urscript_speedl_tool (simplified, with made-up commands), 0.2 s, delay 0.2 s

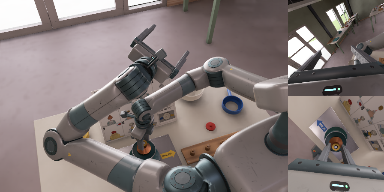R -19 1172 675, 1 100 0, 47 0 88, 44. L 71 610 727, 43 20 88, 78 41 -47, 128. Camera 2130, -1 77 63, 100 2 0

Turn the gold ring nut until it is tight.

right: speedl(in_tool([0.000, 0.000, 0.000, 0.00, 0.00, 0.00]), a=5)
right: rq_move(167)
left: speedl(in_tool([0.000, 0.000, 0.000, 0.00, 0.00, 0.00]), a=5)
left: rq_move(0)
